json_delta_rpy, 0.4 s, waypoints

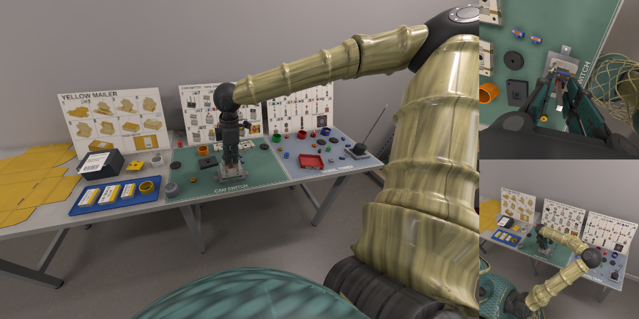R 585 -168 106, -1 0 -100, -99 15 1, 23. Base. Camera 129 -30 517, 70 -27 -66, -36 -93 0

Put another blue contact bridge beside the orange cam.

{"arm": {"position": {"x": -1.0, "y": -0.7, "z": -16.2}, "rotation": {"roll": 0.1, "pitch": -0.1, "yaw": 0.0}, "grip": 0.12}}
